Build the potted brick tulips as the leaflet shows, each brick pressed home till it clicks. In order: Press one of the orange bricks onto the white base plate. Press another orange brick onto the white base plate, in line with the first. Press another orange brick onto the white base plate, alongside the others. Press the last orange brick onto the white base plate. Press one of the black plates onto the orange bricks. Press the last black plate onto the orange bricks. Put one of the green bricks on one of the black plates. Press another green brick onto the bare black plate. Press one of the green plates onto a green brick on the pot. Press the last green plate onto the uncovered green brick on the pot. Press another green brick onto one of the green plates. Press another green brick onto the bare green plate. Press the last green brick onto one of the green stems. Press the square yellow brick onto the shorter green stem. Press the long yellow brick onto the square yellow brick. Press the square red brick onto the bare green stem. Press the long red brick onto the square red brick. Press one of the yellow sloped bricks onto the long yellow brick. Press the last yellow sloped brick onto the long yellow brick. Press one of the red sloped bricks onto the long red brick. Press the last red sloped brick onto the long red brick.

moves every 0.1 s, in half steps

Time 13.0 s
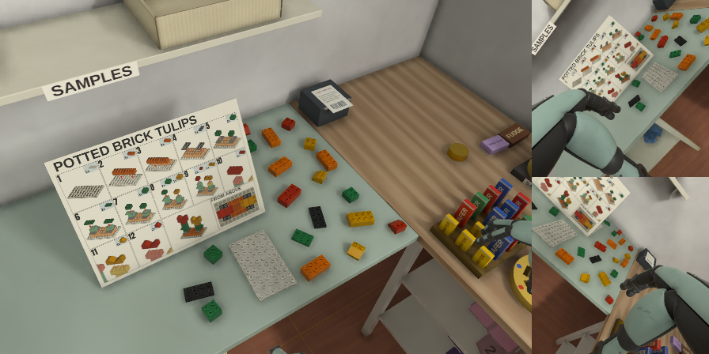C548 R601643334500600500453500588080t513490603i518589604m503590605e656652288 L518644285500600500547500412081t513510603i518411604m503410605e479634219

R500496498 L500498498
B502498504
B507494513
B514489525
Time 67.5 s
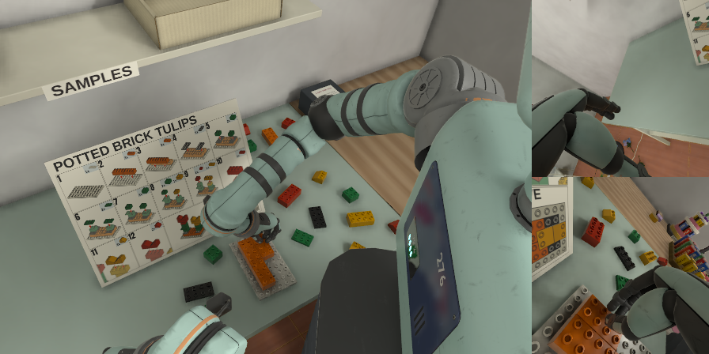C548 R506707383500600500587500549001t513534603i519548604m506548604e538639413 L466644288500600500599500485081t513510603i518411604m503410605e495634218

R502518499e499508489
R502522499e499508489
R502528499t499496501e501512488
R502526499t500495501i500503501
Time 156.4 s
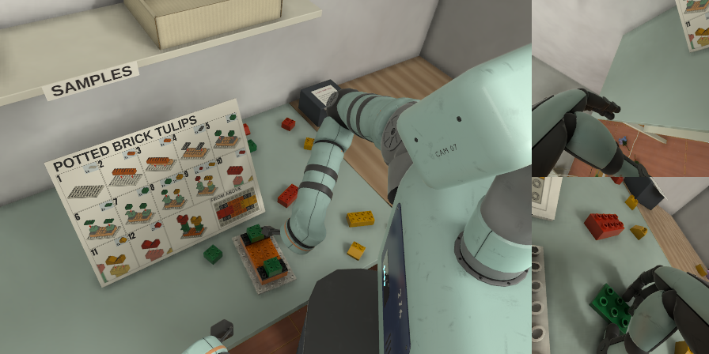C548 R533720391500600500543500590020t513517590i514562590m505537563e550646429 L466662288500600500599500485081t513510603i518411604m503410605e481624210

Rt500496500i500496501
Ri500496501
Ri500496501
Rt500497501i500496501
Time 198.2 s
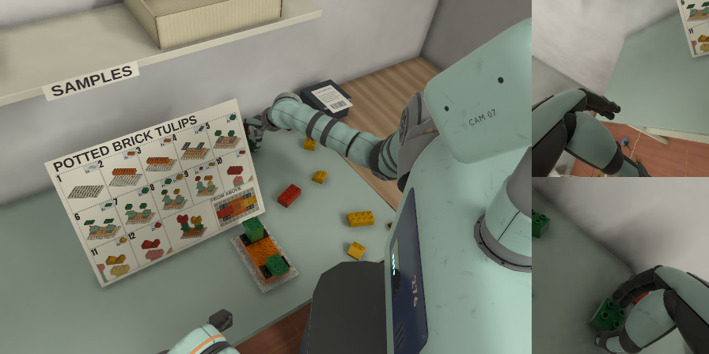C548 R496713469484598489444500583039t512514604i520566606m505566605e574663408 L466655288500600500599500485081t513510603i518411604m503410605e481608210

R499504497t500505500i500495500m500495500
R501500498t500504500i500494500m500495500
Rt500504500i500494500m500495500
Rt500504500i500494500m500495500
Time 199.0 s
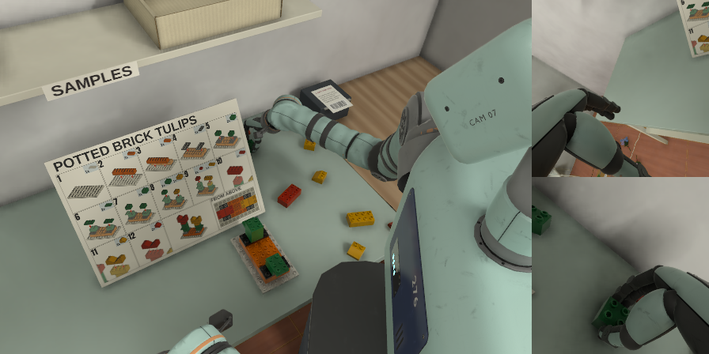C548 R496715468484598489444500583026t512519604i520558605m505559605e574664408 L466655288500600500599500485081t513510603i518411604m503410605e481608210

R501492498t503527491i498486496m500487496
R505472496500494500500i498485496
R511454488500488500500
R526444474500480500500m499487495
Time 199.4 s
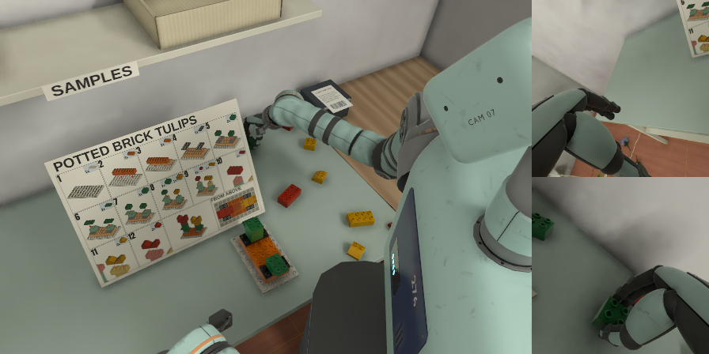C548 R497710467484598488441500580026t513520604i520558605m506558605e577662409 L466655288500600500599500485081t513510603i518411604m503410605e481608210

R544444458500470500500
R553450443500466500500
R555458430500464500500
R554466425497464501500
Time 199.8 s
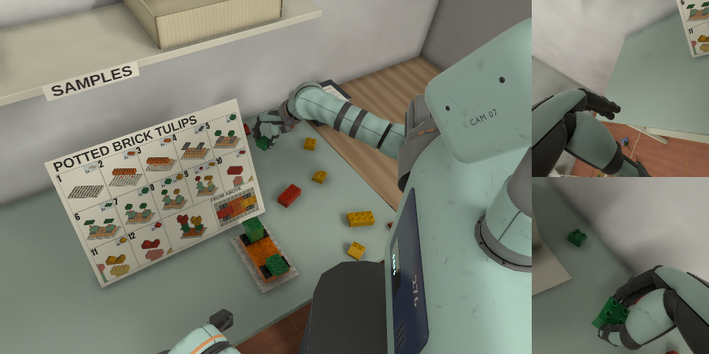C548 R508699456488598486423499564026t513520604i519558605m505558605e594658409 L466655288500600500599500485081t513510603i518411604m503410605e481608210

R551472421497464501500e570476482
R545476415498464499500e563478478
R541480411498462499500
R536484408497462501500
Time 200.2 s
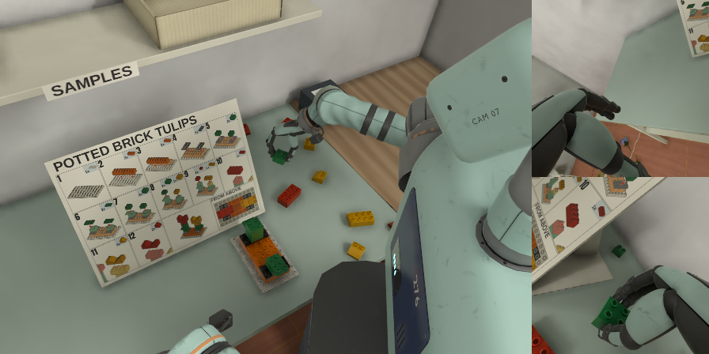C548 R518694437493598483408500540026t513520604i519558605m505558605e608652405 L466655288500600500599500485081t513510603i518411604m503410605e481608210

R531486407497464501500
R525486406498464499500e535484483
R518488402498464499500
R512492401498464499500
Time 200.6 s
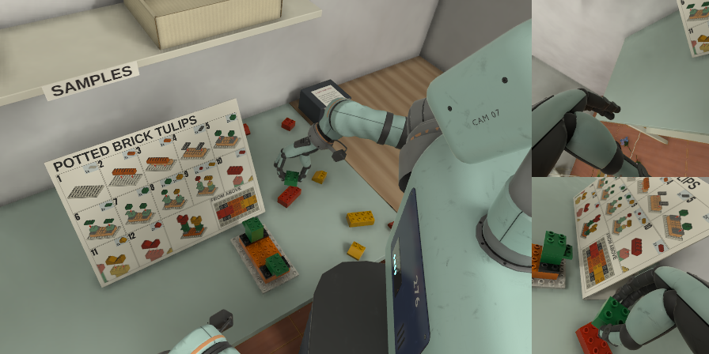C548 R523692419497598482401500517026t513520604i519558605m505558605e617648400 L466655288500600500599500485081t513510603i518411604m503410605e481608210

R506494400497462501500
R499496401497462501500e498506495
R494498400500464500500
R487500401500464500500
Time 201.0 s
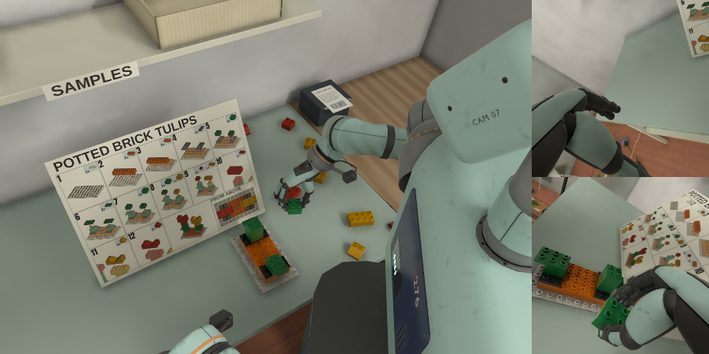C548 R524692395503598482401500486026t513520604i519558605m505558605e617649399 L466655288500600500599500485081t513510603i518411604m503410605e481608210

R481502402498464499500e464524512
R474504407498464499500e450534511
R471508413497466501500e442536509
R471512429497470501500e446532506
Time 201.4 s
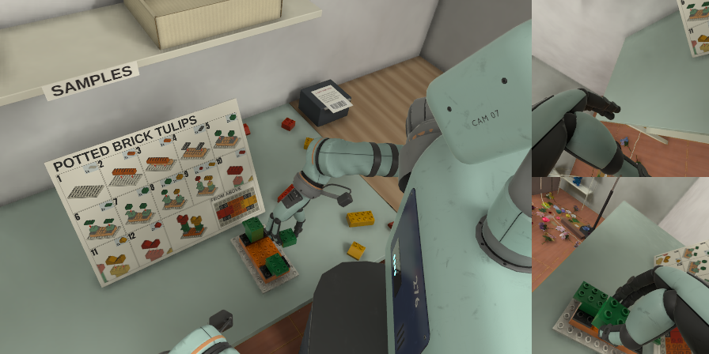C548 R518694374508598483408501460026t513520604i519558605m505558605e607656401 L466655288500600500599500485081t513510603i518411604m503410605e481608210

R477516448500478500500
R489510471500488500500
hold
hold
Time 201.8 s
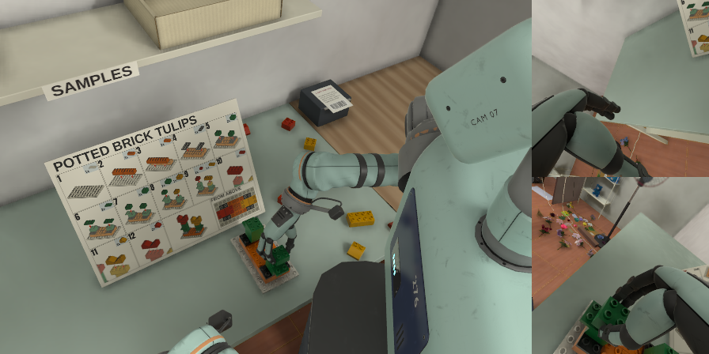C548 R515696367510598484413501450026t513520604i519558605m505558605e601659401 L466655288500600500599500485081t513510603i518411604m503410605e481608210

hold
R500498500
hold
R498502499499498502500
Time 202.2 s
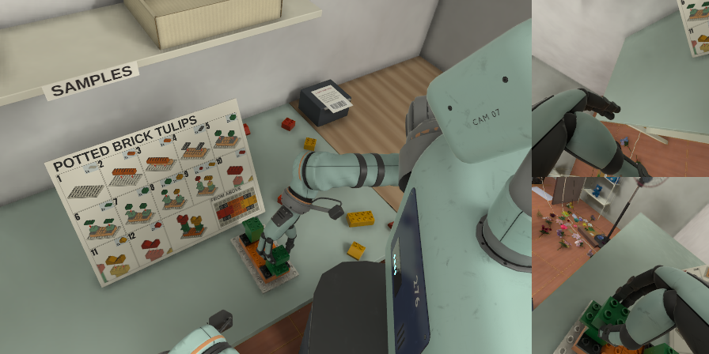C548 R515696367510598483413501451026t513520604i519558605m505558605e601659401 L466655288500600500599500485081t513510603i518411604m503410605e481608210

R495510502497496501500
R493512501497496501500
R494510499
R497506498
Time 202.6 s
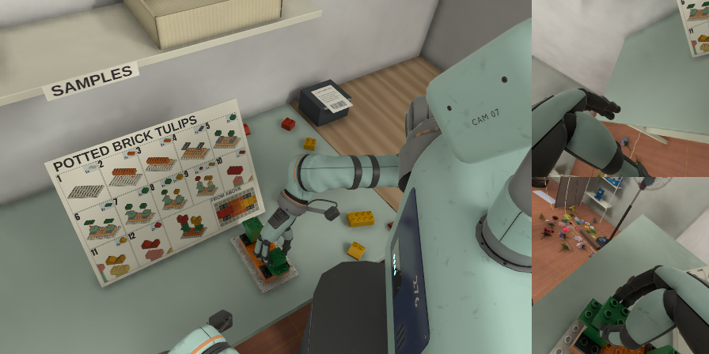C548 R513699367510598482414499448026t513520604i519558605m505558605e599660401 L466655288500600500599500485081t513510603i518411604m503410605e481608210

Rt502527491i499486496
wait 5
R502498501
hold
hold
R503504499t502530488i498485495m499486495
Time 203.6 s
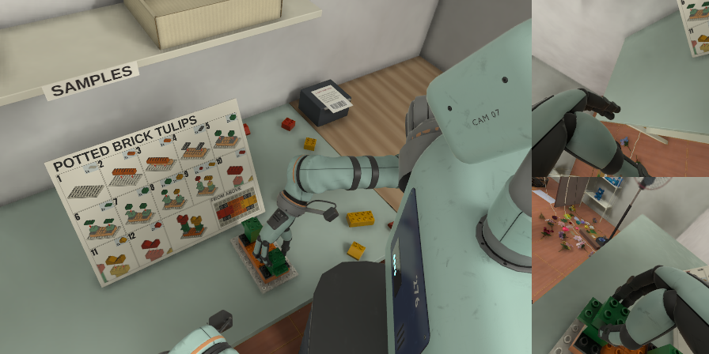C548 R513699367510598482414499448026t513520604i520558605m505558605e599660401 L466655288500600500599500485081t513510603i518411604m503410605e481608210

R503508499t503533486i498483494m499485494
R503514499
R503520499t503533486
hold
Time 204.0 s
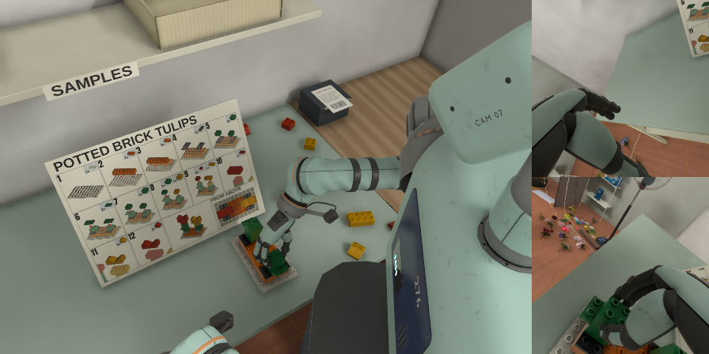C548 R513701367509598482414499449025t512520604i520558605m504558605e599661401 L467655288500600500599500485081t513510603i518411604m503410605e481608210

Rt504533486i498483494m500484494
hold
hold
R503504499t502518495i499491498m500492497
R504496500t499500500i499500500m499500500
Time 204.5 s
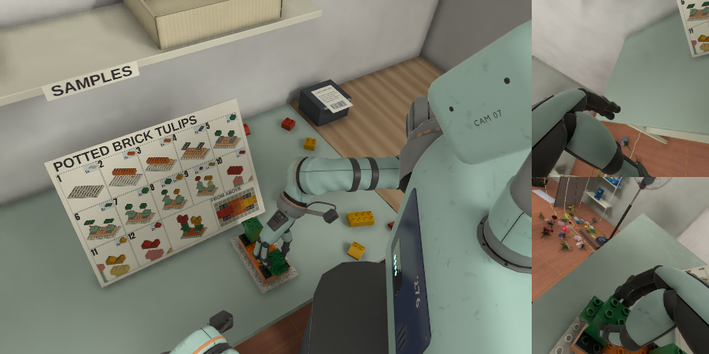C548 R513701367510598482414499449025t513520604i521558605m505558605e599660401 L466655288500600500599500485081t513510603i518411604m503410605e481608210

R503496499t500499500i500501500m500501500
Rt500499500i500501500m500501500
Rt500499500i500502500m500502500
Rt500498500i500503500m500503500
Rt500495500i500506500m500506500
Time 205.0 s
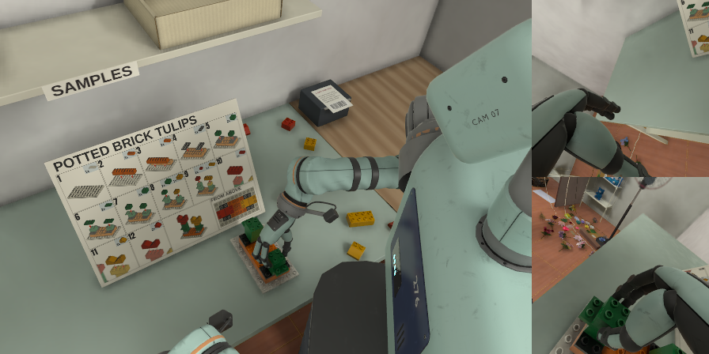C548 R513701367510598482414499448031t512516604i520561605m504561605e599660401 L466655288500600500599500485081t513510603i518411604m503410605e481608210

Rt500496500i500504500m501504500
R503492499t500498500
R503474499e499498506
R506456506500502500500e501492514
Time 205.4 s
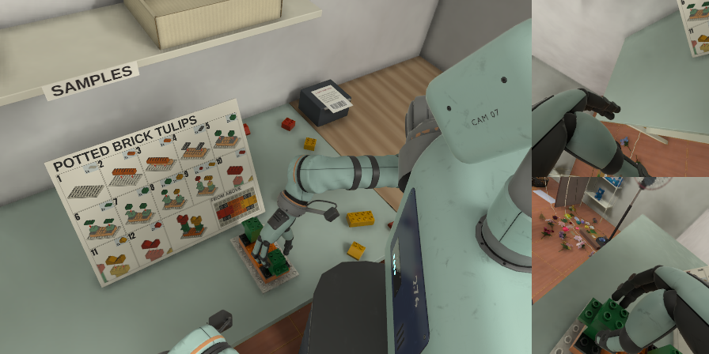C548 R513698367510598482414499448039t512513604i520565605m505565605e599660402 L466655288500600500599500485081t513510603i518411604m503410605e481608210

R523454529498508499500e525472521
R540462555498514499500t500498500i500503500m500503500e554454519
R550474574497518498500t500497500e568446510
R553484585497520498500i500503500e568446501
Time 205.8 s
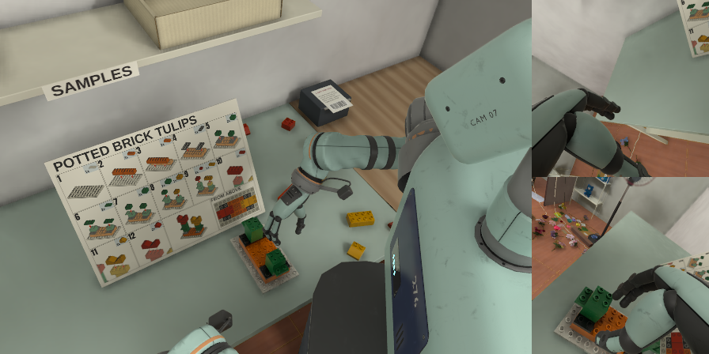C548 R521690378509597480410499457042t512512604i520566605m505567605e609651405 L466655288500600500599500485081t513510603i518411604m503410605e481608210

R551490588498520499500e562448496
R548492591498520499500e551454494
R544494593497520498500e540460495
R538496595497520498500e527470497
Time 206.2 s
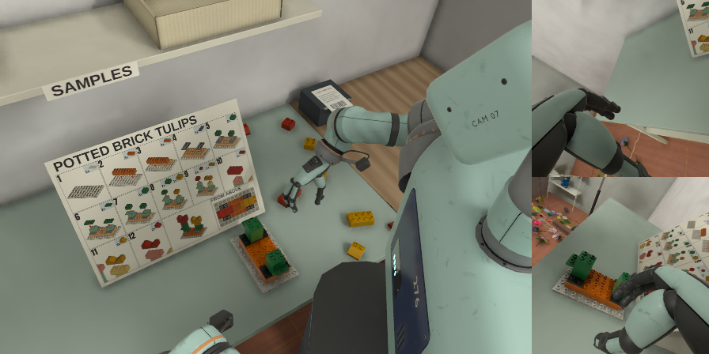C548 R531689399506597476404499471044t512511604i520568605m505568605e621641404 L466655288500600500599500485081t513510603i518411604m503410605e481608210

R532498598498520499500
R525500599498520499500
R516500598498518499500
R506502600498518499500
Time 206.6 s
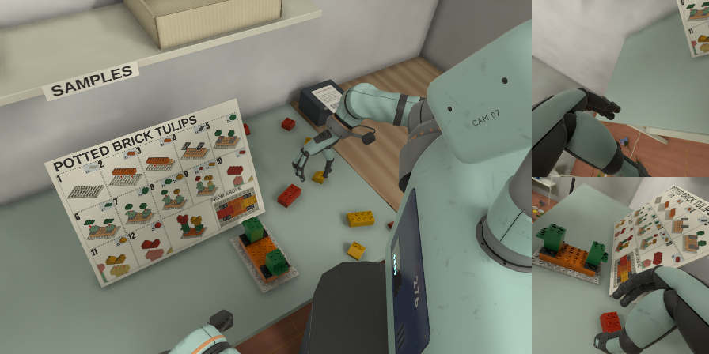C548 R536689421503596472401499486044t512511604i520568605m505568605e622636407 L467655288500600500599500485081t513510603i518411604m503410605e481608210

R491506598498520499500e467508530
R476508596498522499500e454516534
R459510589498520499500
R445510582498520499500
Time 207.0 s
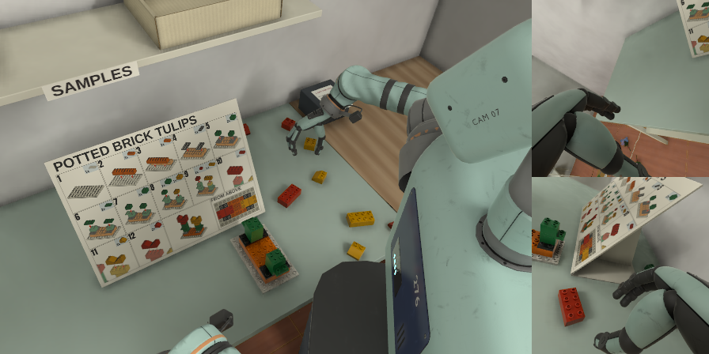C548 R531691442499595469400499501044t512511604i520568605m505568605e612639415 L466655288500600500599500485081t513510603i518411604m503410605e481608210

R430512568498520499500
R419512555500520500500
R411512544500520500500
R408512533498520499500
